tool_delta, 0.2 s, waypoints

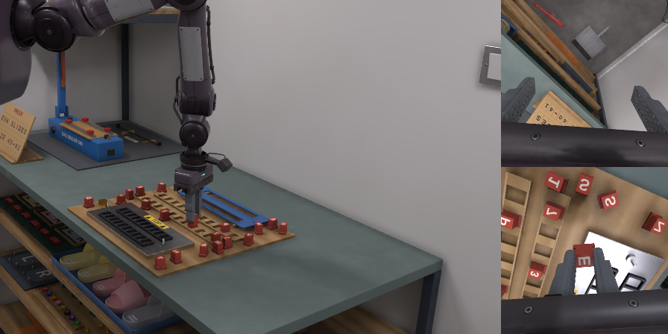R -107 593 1443, 1 100 0, -42 0 -91, 19. L -895 319 1827, 0 100 0, -99 0 13, 110. Base. Camera 683, 2 31 95, 100 -5 0

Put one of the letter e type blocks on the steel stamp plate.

R464517495500500528481 L500500500500500500500 B500500500
